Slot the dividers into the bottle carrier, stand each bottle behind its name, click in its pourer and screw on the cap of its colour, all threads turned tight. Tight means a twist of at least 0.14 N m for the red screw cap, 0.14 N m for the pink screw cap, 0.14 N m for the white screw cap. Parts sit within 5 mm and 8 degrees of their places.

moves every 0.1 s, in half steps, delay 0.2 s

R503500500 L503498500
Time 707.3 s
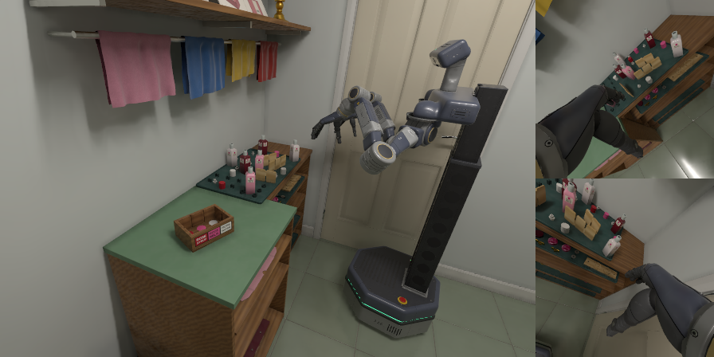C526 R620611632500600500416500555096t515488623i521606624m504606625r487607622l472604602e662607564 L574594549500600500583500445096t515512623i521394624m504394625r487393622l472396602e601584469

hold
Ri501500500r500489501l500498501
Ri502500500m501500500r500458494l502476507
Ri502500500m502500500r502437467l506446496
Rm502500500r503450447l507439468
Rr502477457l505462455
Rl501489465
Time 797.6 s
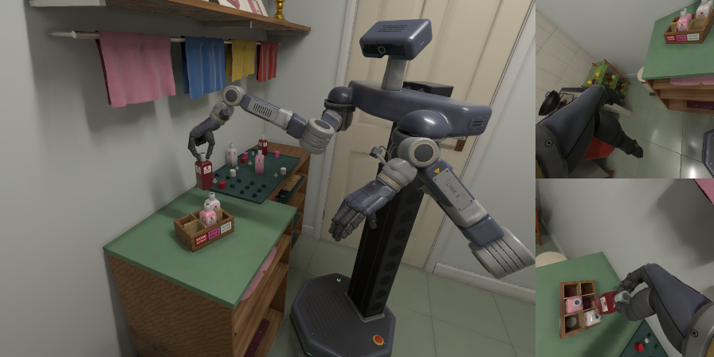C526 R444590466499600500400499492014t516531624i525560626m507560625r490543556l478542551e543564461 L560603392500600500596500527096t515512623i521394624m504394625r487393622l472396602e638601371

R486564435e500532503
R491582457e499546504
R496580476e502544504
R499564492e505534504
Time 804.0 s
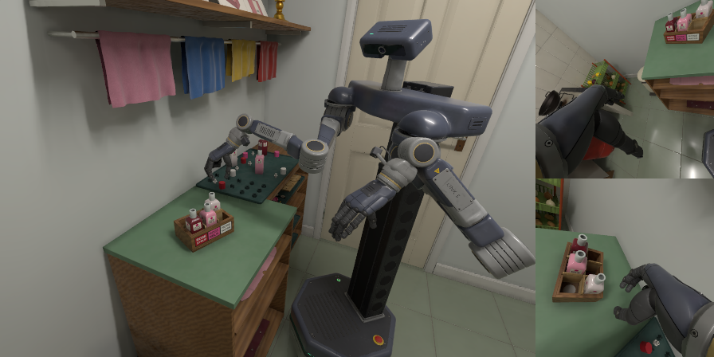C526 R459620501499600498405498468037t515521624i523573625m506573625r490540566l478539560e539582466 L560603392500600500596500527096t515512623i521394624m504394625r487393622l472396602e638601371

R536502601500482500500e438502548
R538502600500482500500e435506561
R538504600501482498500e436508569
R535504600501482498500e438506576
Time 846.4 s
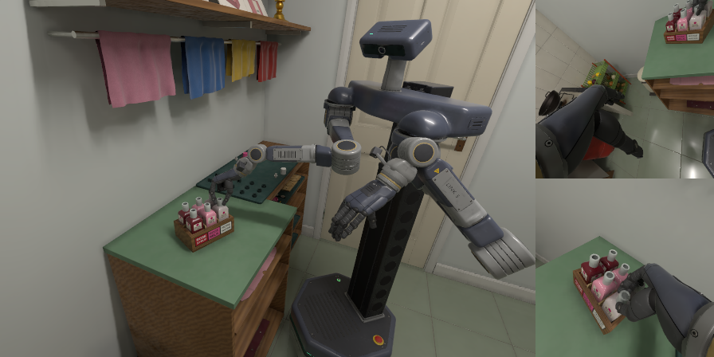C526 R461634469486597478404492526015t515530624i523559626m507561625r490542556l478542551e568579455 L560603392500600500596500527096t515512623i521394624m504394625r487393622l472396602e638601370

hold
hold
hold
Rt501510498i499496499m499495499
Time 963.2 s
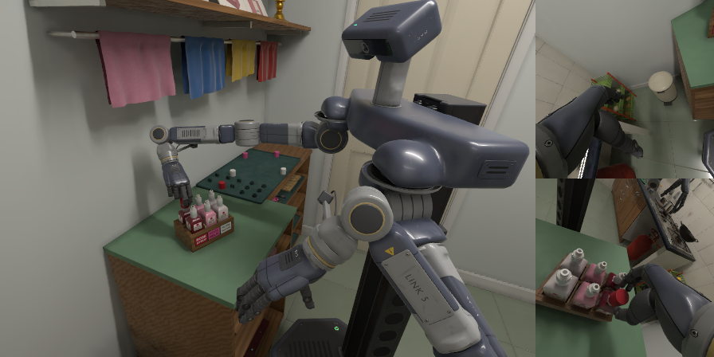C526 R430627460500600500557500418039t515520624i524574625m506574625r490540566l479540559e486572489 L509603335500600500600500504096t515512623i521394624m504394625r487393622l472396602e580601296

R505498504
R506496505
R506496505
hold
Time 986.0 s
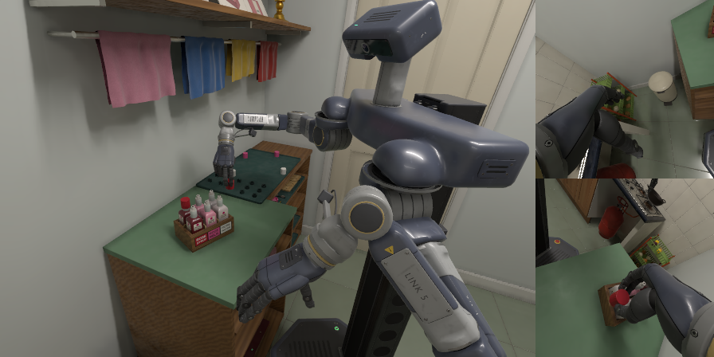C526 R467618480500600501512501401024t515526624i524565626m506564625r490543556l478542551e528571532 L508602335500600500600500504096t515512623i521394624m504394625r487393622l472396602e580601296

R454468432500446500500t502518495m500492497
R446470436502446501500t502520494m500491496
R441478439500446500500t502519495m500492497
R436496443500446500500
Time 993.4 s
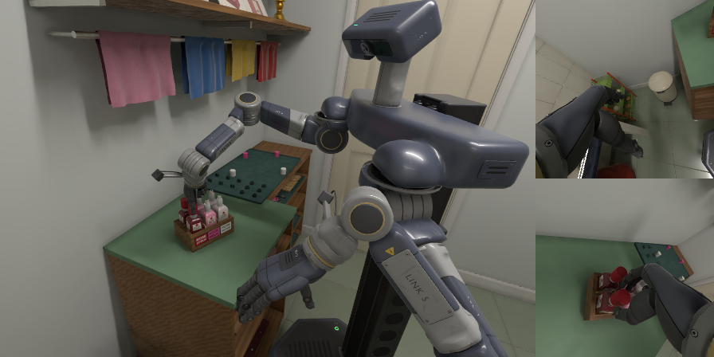C526 R440627450500600500451500587039t515520625i523573626m506574625r490541565l479539559e489547492 L509603335500600500600500504096t515512623i521394624m504394625r487393622l472396602e580601296

R503500500498394499500e556484581
R500498500497398500500e560506585
R499500502499410502500e555526575
R499500502497420500500e548538562
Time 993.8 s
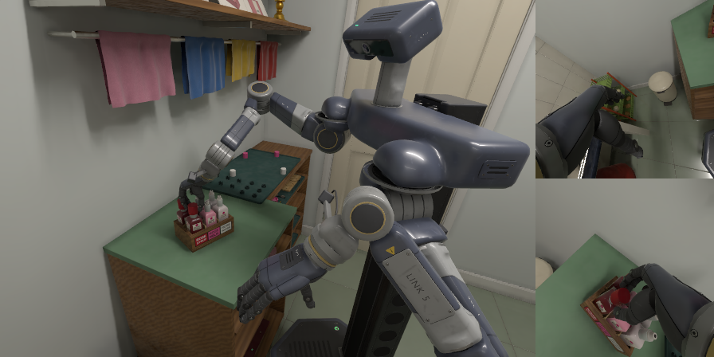C526 R441627450501600501403501525038t515520625i523573626m506572625r490540566l479539559e501543510 L509602335500600500600500504096t515512623i521394624m504394625r487393622l472396602e580601296

R502500501498430499500
R502498501499438502500
R500498500499440502500
R499498502500442500500
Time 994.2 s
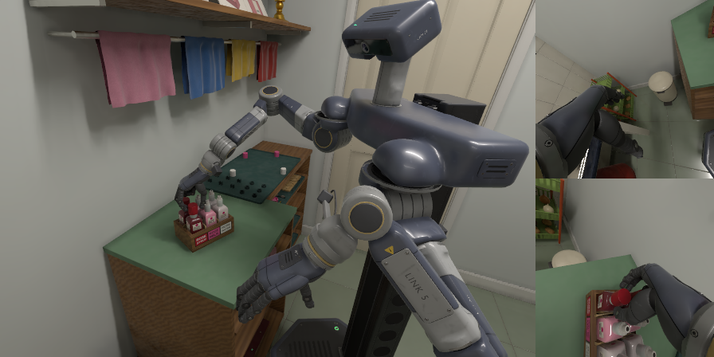C526 R441627450501600501406501467039t515520625i523573626m506574625r490540566l479539559e509548519 L508603335500600500600500504096t515512623i521394624m504394625r487393622l472396602e580601296

R499498502500442500500e507544513
R502500501500438500500
R503500500499436502500e496568505
R504500501499432502500
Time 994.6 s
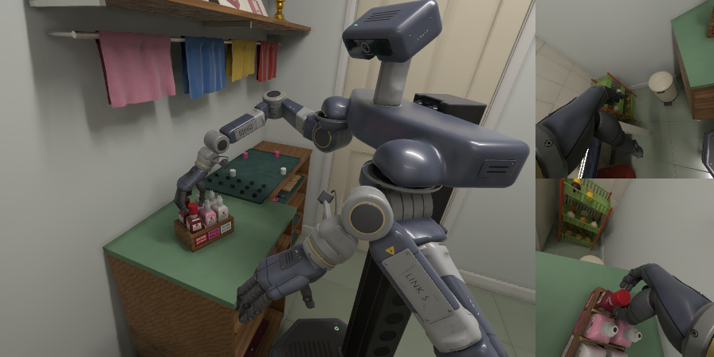C526 R440627450501600501428501430039t515520625i523573626m506574625r490540566l479539559e511557523 L509603335500600500600500504096t515512623i521394624m504394625r487393622l472396602e580601296

R503500500502420501500
R503500500502408501500e451542455
R501500498500398500500
R501498498500394500500e429510419
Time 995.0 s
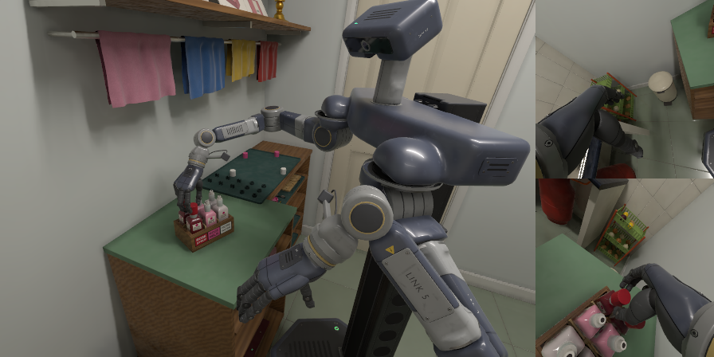C526 R441627450500600500477500403039t515520625i523573626m506574625r490540566l479539559e505569518 L509602335500600500600500504096t515512623i521394624m504394625r487393622l472396602e580601297

R503498500500392500500
R503498503502392501500e427484393
R503500503502392501500
R502498501502402501500
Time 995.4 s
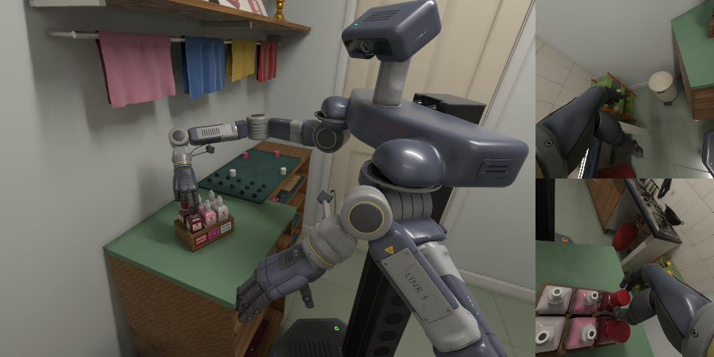C526 R441627450500600499554499416039t515520625i523573626m506574625r490540566l479539559e490570498 L508603335500600500600500504096t515512623i521394624m504394625r487393622l472396602e580601296

R502496501503442500500
R502496501504480501500
R502498504
hold
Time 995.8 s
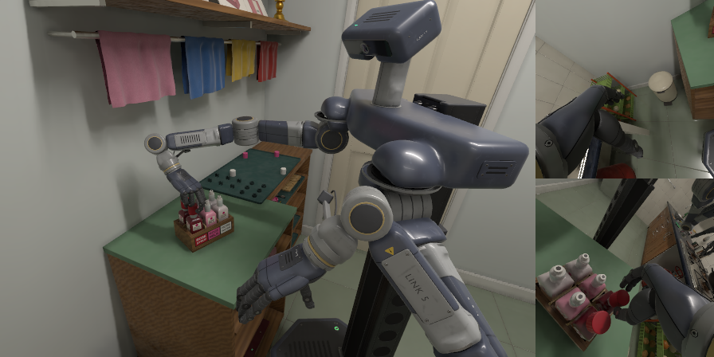C526 R441627449501600499590499457039t515520625i523573626m506574625r490540566l479539559e484568484 L508603334500600500600500504096t515512623i521394624m504394625r487393622l472396602e580601296

hold
R502500501t500501500i500499500m500499500
Rt500506500i500495500m500495500
Ri500495500
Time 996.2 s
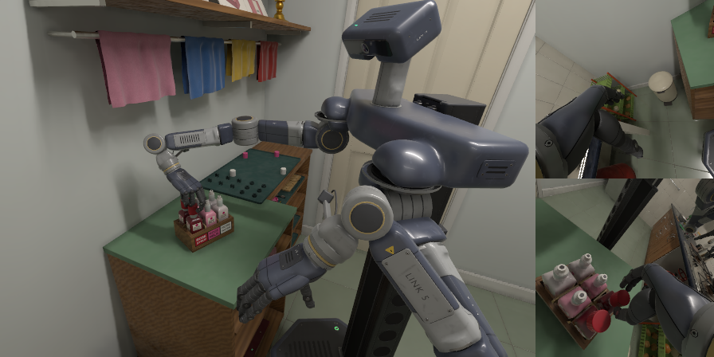C526 R441627450500600500591500458039t515520625i523573626m506574625r490540566l479539559e484568484 L509603335500600500600500504096t515512623i521394624m504394625r487393622l472396602e580601296

Rt500505500i500495500m500495500
Rt500501500i500495500m500495500
Ri500495500m500495500
Ri500499500m500495500
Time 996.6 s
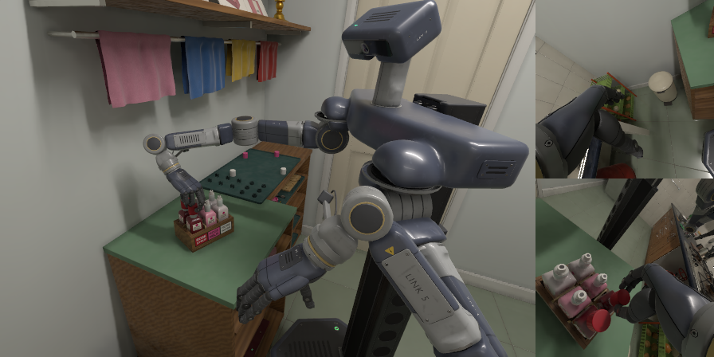C526 R441627450500600500591500458028t515524625i523567626m506568625r490540566l479539559e484568484 L508603335500600500600500504096t515512623i521394624m504394625r487393622l472396602e580601296

Rt500507498i500497499m500498499
Rt501518495i499493497m500494497r500501498l500500498
Rt502525492i499489496m500491495r500500497
Rt502519495i499491498m500492497r500500497l501500497
Rr500500497
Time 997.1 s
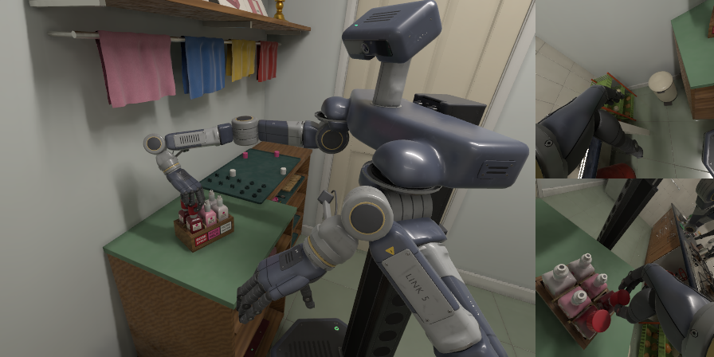C526 R441627450500600500591500458024t515526624i524566625m506566625r490540565l479540558e484568484 L508603335500600500600500504096t515512623i521394624m504394625r487393622l472396602e580601296

Ri498491498r500500497l501500498
Rr500500497l500500498e498510496
R503500503500512500500
R503500503500554500500i499490497m499491497r500501497l500500498
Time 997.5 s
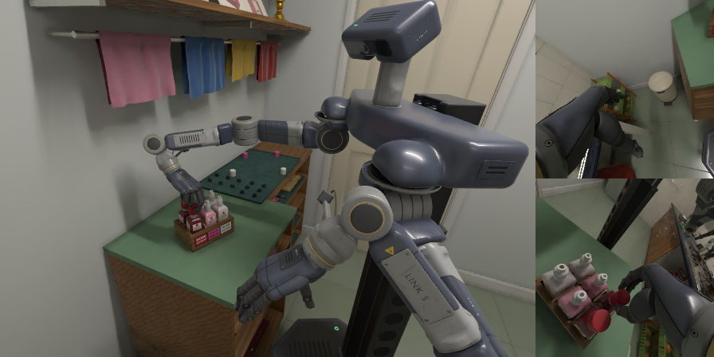C526 R441627450500600500591500458024t515527624i524566626m506566625r490540561l479540556e484569484 L509603335500600500600500504096t515512623i521394624m504394625r487393622l472396602e580601296

R503500503499592502500t503520494m499490496l500501498
R503500503499606502500t503522494i498489497r500501498l500501498
R503500503500608500500t503525492i498488496m500489495r500501498l500501498
R502500501500608500500i498487496m500488495e572522589
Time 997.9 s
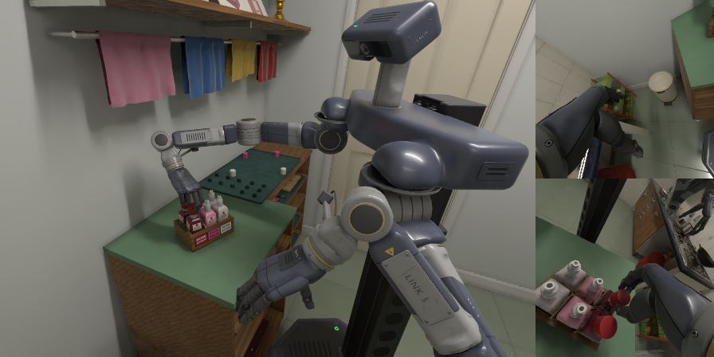C526 R441627450500600501553501415024t515527624i524565625m506565625r490541558l479540553e492575501 L508603335500600500600500504096t515512623i521394624m504394625r487393622l472396602e580601296

R502500501499606502500t504525492r499501499l500501499
R503500503499604502500r499501499l500501499e568498568
R503500503499598502500
R502500501499588502500e538468536
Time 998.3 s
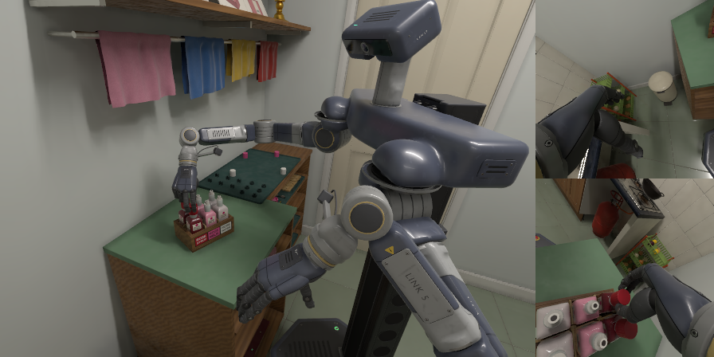C526 R440627450500600501485501401023t514527624i524565625m506565625r490542557l478541551e508577518 L509603335500600500600500504096t515512623i521394624m504394625r487393622l472396602e580601296

R502500501500580500500
R504500501500576500500e510474510
R504500501500574500500e501516498
R503500500500576500500e496552489
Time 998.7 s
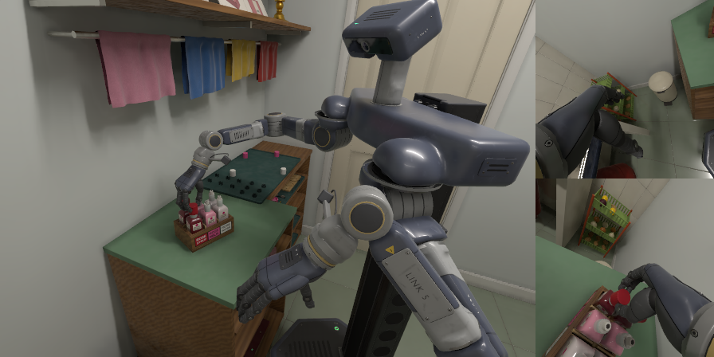C526 R441627450501600500423501436023t515527624i524565625m506565625r490542556l478542551e513571524 L509603335500600500600500504096t515512623i521394624m504394625r487393622l472396602e581601297

R500500500500582500500e482578468
R500500503500592500500
R502500501500602500500
R502500501503606500500
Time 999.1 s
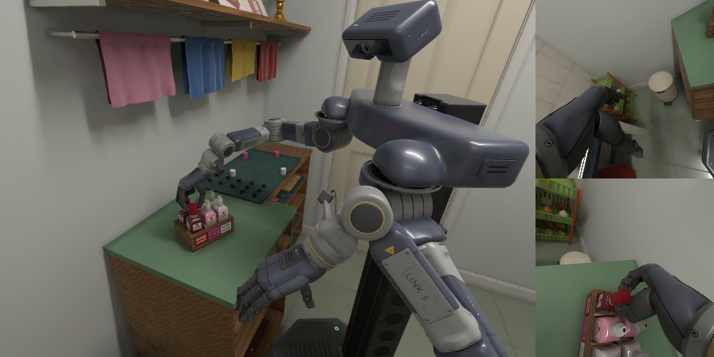C526 R441627450501600499400500492023t515527624i524565625m506565625r490542556l478542551e510583519 L508603335500600500600500504096t515512623i521394624m504394625r487393622l472396602e580601296

R502500501503608500500e426498417
R500500503501608498500
R500500503501608498500e441494411
R502500501501608498500e444466416
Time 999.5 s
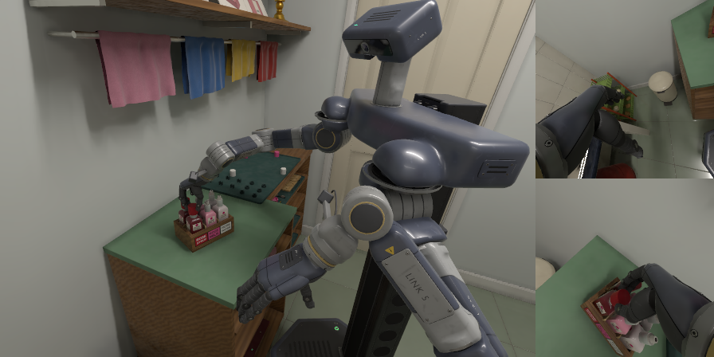C526 R440627450500600500419500559023t515527624i524565625m506565625r490542556l478542551e496585502 L509603335500600500600500504096t515512623i521394624m504394625r487393622l472396602e580601296

R502502501501608498500e448426427
R502500504500608500500e454406430
R502498504500596500500e469420439
R500498503500556500500
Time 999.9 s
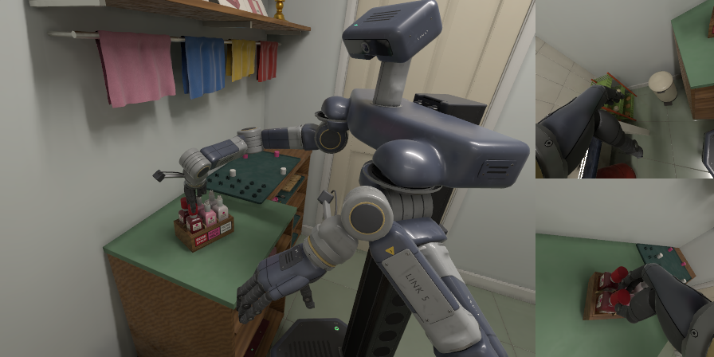C526 R440628450500600500487500599023t515527624i524565625m506565625r490542556l478542551e485572486 L509603335500600500600500504096t515512623i521394624m504394625r487393622l472396602e580601296

hold
hold
hold
hold
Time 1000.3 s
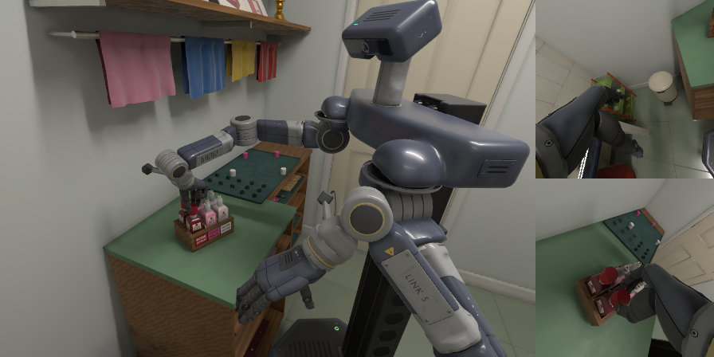C526 R440628450500600500522500598023t515527624i524565625m506565625r490542556l478542551e484567481 L508603335500600500600500504096t515512623i521394624m504394625r487393622l472396602e580601296

Rt503517495i498491497m500493497r500501500
Rt501504499i500498499m500498499r500501500
Rt500499500i500501500m500501500r500499500
Rt500498500i500502500m500502500r500499500
Rt500497500i500504500m500503500
Rt500496500i500506500m500505500r500500501l500500501
Rt501495500i500506500m500506500r500500503l500498504
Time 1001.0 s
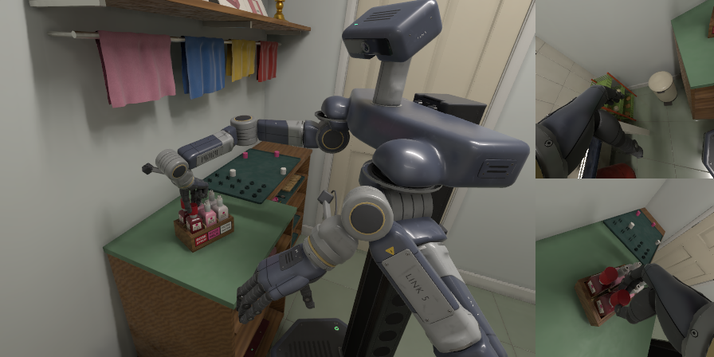C526 R440627450500600500522500598028t514524624i524567625m506567625r490542556l478542551e484567481 L509603335500600500600500504096t515512623i521394624m504394625r487393622l472396602e580601296

Rr500499503l500499503
Rt500499500r500499507l501498505
Rr500499505l501500503
R502500501500486500500r500500504l500500503e499480502
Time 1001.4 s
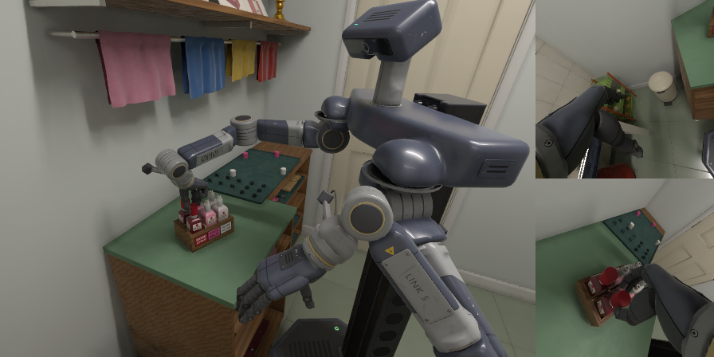C526 R440627450500600500522500598039t515519624i524573625m506574625r490541560l478540555e484567481 L508603335500600500600500504096t515512623i521394624m504394625r487393622l472396602e580601296

R502500501499448502500r500500502l500500502e507440523
R503498503499412502500r500500502e514428543
R505498504500398500500r500500502
R505498504500398500500l501500501
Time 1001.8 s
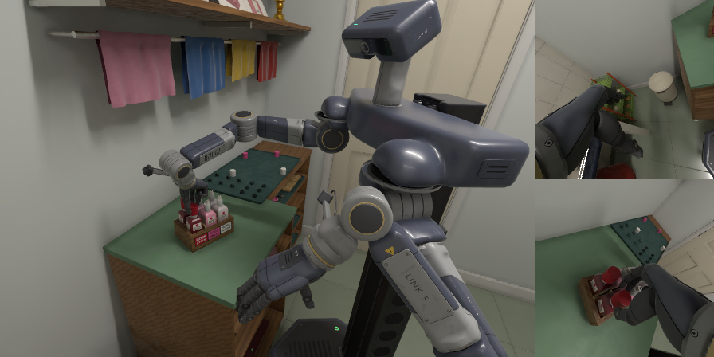C526 R440628450500600500495500600039t515520624i524574625m506574625r490540564l478540558e485557487 L508603335500600500600500504096t515512623i521394624m504394625r487393622l472396602e580601296

R503500503500398500500
R502502501500396500500
R500500500500396500500i499501500l500499501e556480581
R498498499498398499500
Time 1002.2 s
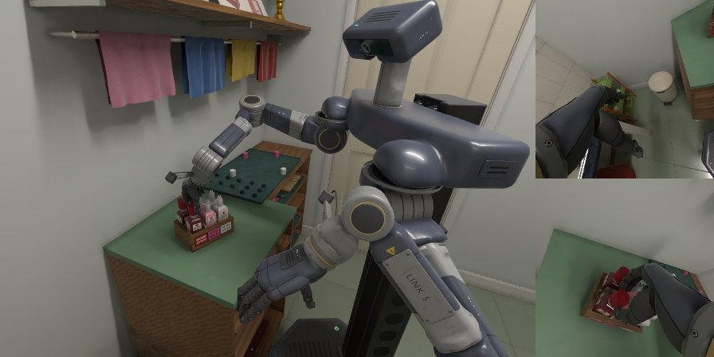C526 R441628451500600500426500567039t515520624i524573625m506573625r490541566l479540559e494553503 L509603335500600500600500504096t515512623i521394624m504394625r487393622l472396602e580601296

R497498497498402499500m502507502e558492565
R497500500498408499500m501507502e554492554
R499500502497422500500i501500500
R500498503497436500500m500500499e528494523
